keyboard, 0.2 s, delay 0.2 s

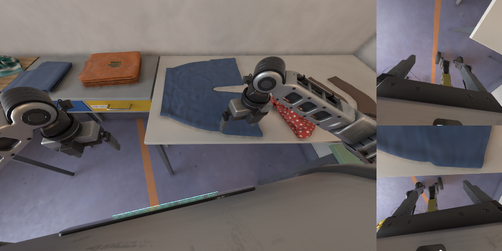R 180 394 252, 0 100 0, 98 0 20, 110. L -291 394 158, 0 100 0, 98 0 20, 110. Base. Head -11 57. Camera 1329, 0 84 54, 100 0 0

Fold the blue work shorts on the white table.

R> d3 w1 q2 L> d5 w7 e2
